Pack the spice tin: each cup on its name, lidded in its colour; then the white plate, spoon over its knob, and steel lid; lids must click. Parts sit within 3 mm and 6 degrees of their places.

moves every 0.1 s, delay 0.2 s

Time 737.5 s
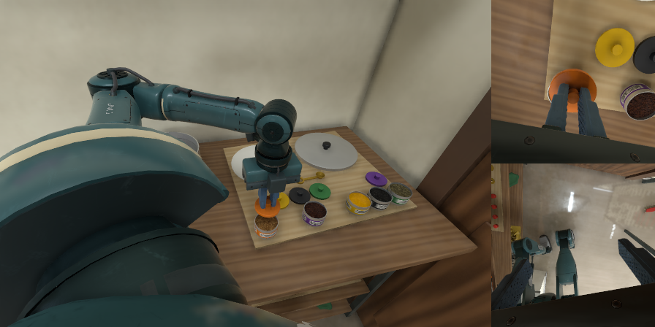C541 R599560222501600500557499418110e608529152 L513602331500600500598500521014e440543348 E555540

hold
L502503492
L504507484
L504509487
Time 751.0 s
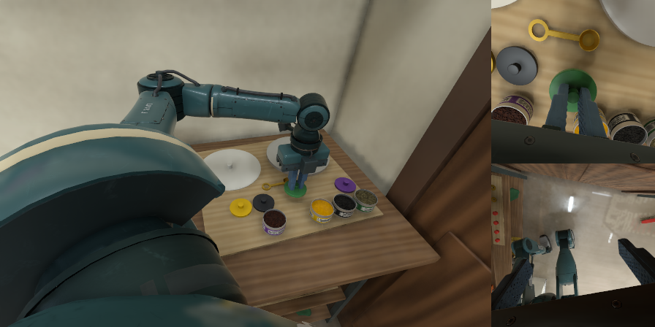C541 R599560222501600500557499418110e608529152 L539604350500600499598500521014e467546355 E555540

L547490499e546494498
L547493499e548499494
L544496499e543501492
L541501499e540500490
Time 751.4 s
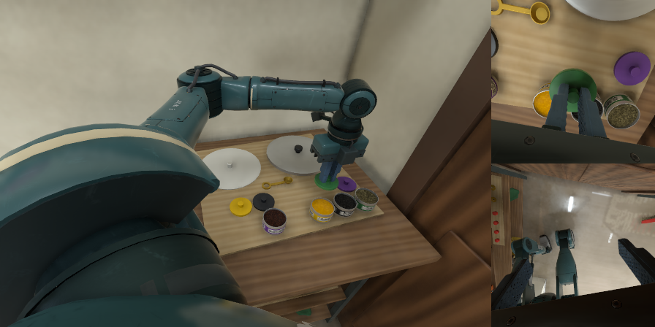C541 R599559222501600500557499418110e608529152 L559598350500600500598500521014e487544354 E555540

L534504500501500500500
L528506499
L519510500
L512509500
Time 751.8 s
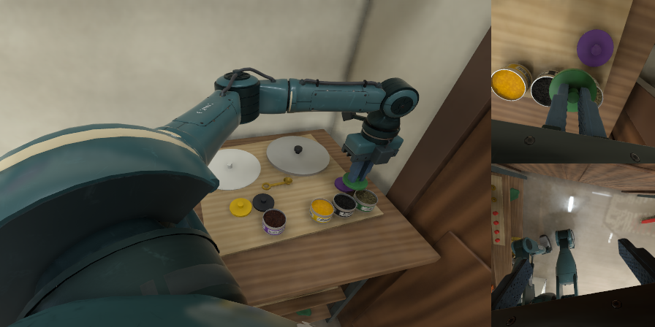C541 R599560222501600500557499418110e608529152 L576600349499600500598501521014e502546350 E555540

L505505500
hold
hold
L502503491
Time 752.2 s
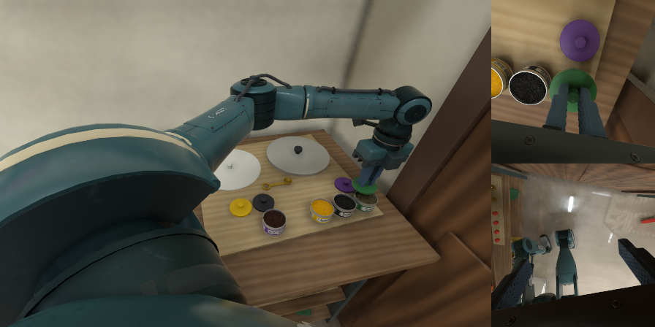C541 R599560222501600500557499418110e608529152 L579602349499600500598500521014e505547348 E555540

L504506483
L504507485
L501508494
L500508499
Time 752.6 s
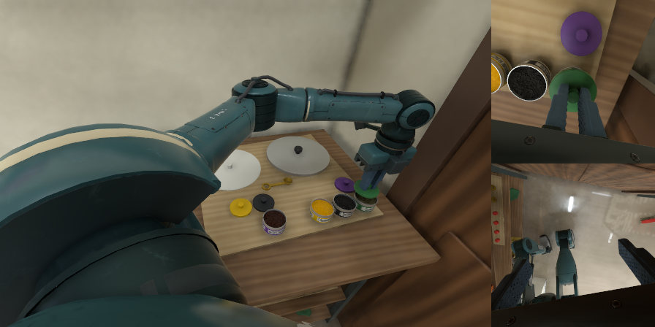C541 R599560222501600500557499418110e608529152 L581604345500600501598500521014e506548348 E555540

L500507500
L500506500
L500507500
L500508500
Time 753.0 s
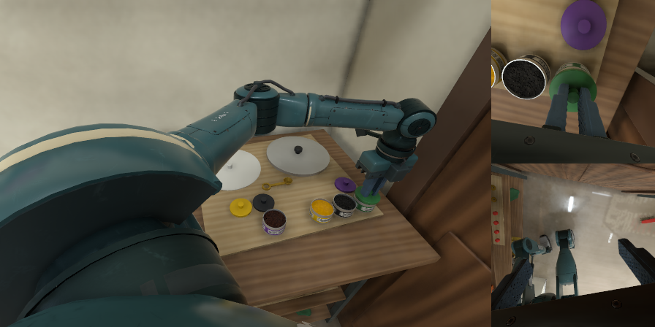C541 R599560222501600500557499418110e608529152 L581607344500600500598500521014e506549347 E555540

L500509500
hold
hold
L500498500
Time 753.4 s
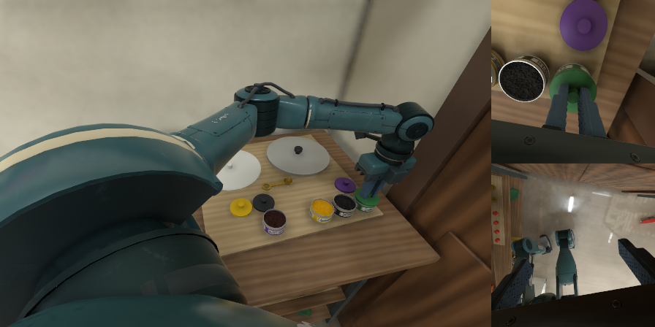C541 R599560222501600500557499418110e609529152 L581608345500600501598500521014e506550347 E555540

L500486500
L499471500
L494462501e495482504
L477468506e477482511
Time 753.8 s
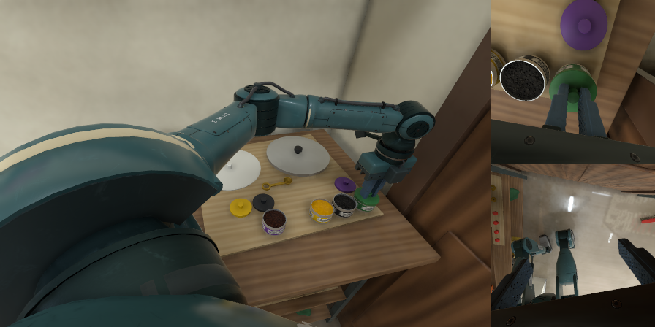C541 R599560222501600500557499418110e608529152 L581605344499600500598500521014e506548347 E555540

L459479511
L448488514
L446490514499500500500
L445493514
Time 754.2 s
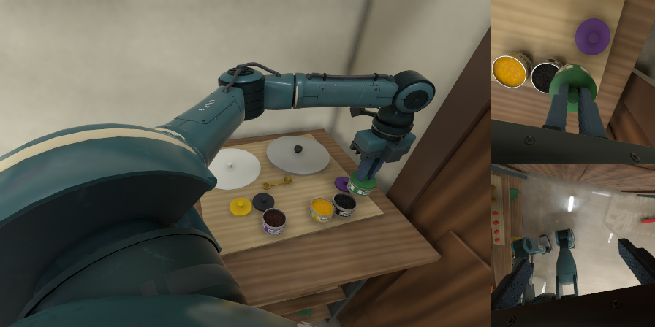C541 R599559222501600500557499418110e608529152 L569592347500600501598500521014e491542353 E555540

L445494514
L445494514
L446495514499501501500
L445495514
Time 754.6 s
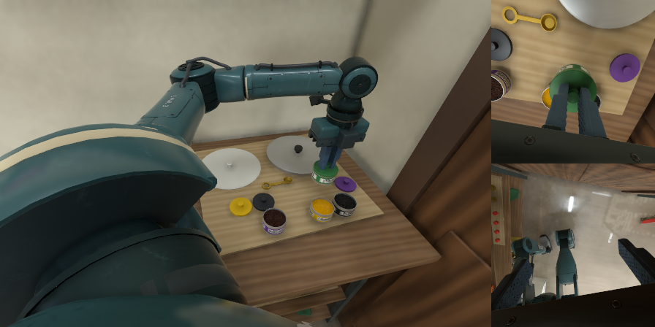C541 R599560222501600500557500418110e608529152 L543589354500600500598500521014e468541355 E555540

L445495514e448494488
L445495514
L446496514
L446497513
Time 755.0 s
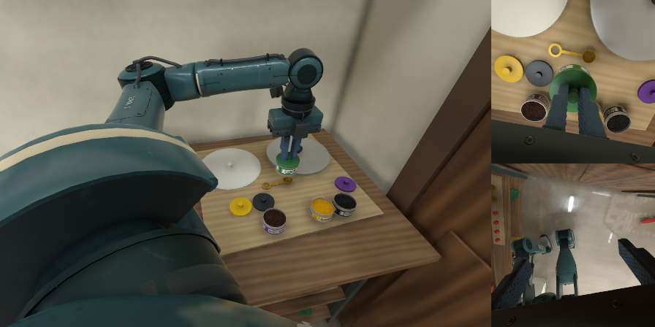C541 R599560222501600500557500418110e608529152 L523588359500600500598500520014e446541350 E555540

L446496514
L446496514
L446497514499501500500
L446497514e466500472
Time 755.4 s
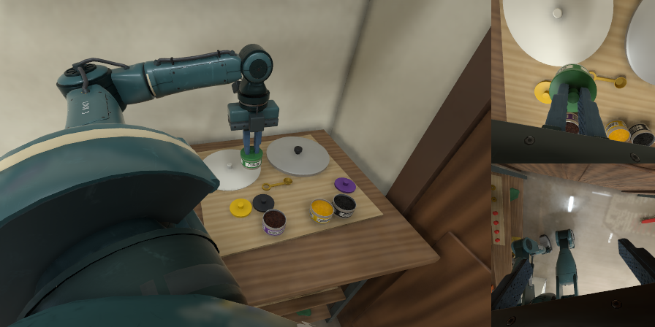C541 R599561222501600500557500418110e608530152 L500587365500600500598500520014e427539340 E555540

L446497514e471502472
L446498513500500501500e474500472
L446498513e477498473
L446498514e481499475
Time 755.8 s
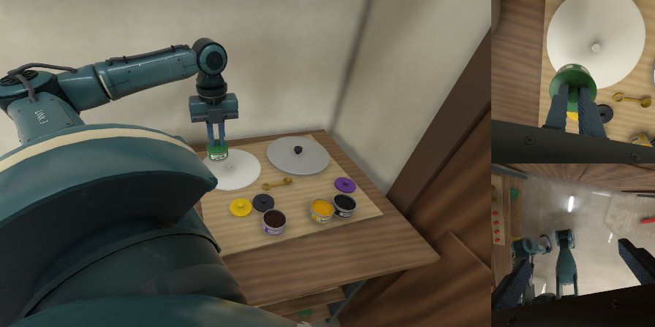C541 R599560222501600500557499418110e608529152 L477585371500600500598500519014e414538328 E555540

L445499514e483500476
L445499514e487500480
L446499514e489500482
L448500513
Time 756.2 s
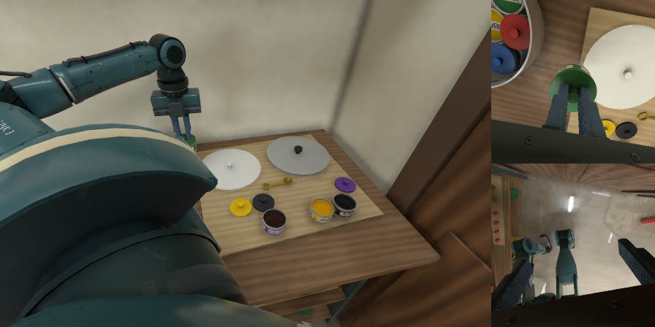C541 R599560222501600500557500418110e608529152 L451584378500600500598500519014e407538318 E555540

L450501513500501500500
L455501511
L462502510
L471502507
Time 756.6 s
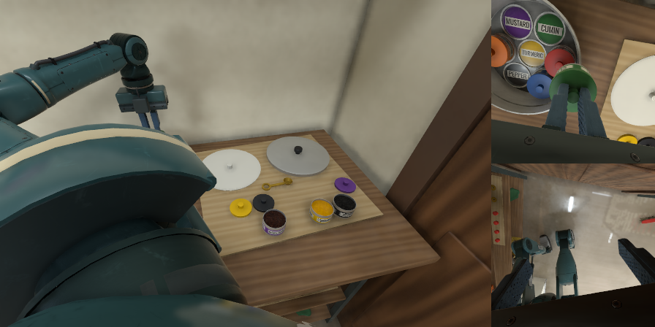C541 R599561222501600500557499418110e608529152 L429585383500600500598500518014e404538313 E555540

L478503506
L488502503
hold
hold
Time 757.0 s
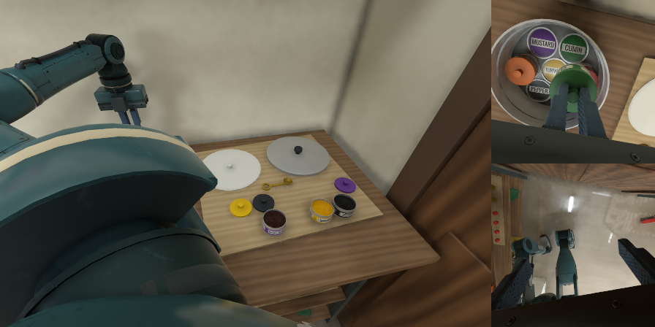C541 R599561222501600500557499418110e608529152 L420586385500600500598500519014e404538313 E555540

hold
L498507510
L497515519
L497525518
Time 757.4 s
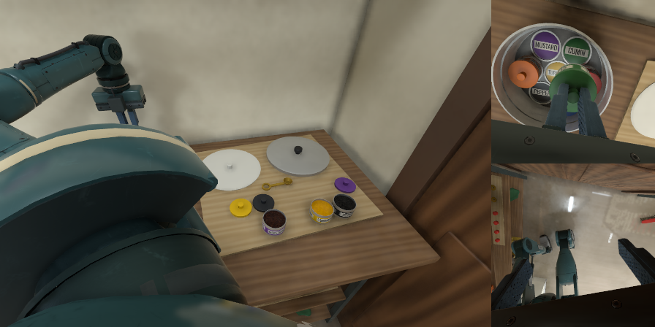C541 R599561222501600500557499418110e608530152 L420586386500600500598500518014e404538314 E555540

L498530510
Re500500501 L499532503e502508504
L500531501e500508502
Re500500501 L500525500e501506502
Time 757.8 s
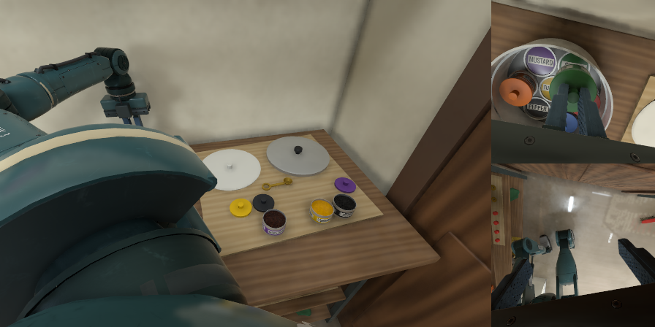C541 R599561222501600500557499418110e608530152 L418597392500600500598500519014e407540318 E555540

L500518500
L500511500
L500507500
L500505500
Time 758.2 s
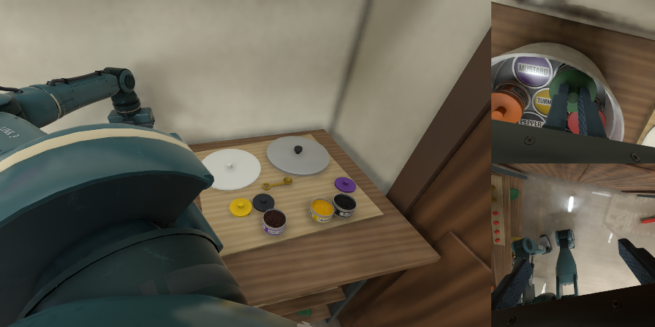C541 R599560222501600500557499418110e608529152 L419607392500600500598500519014e407541319 E555540

L500504500
hold
hold
hold
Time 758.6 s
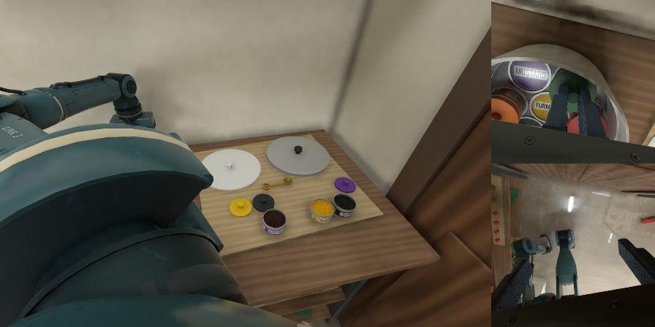C541 R599560222501600500557499418110e608529152 L418609392500600500598500519014e407542319 E555540

L500501500499500500515
hold
hold
hold
L501495500
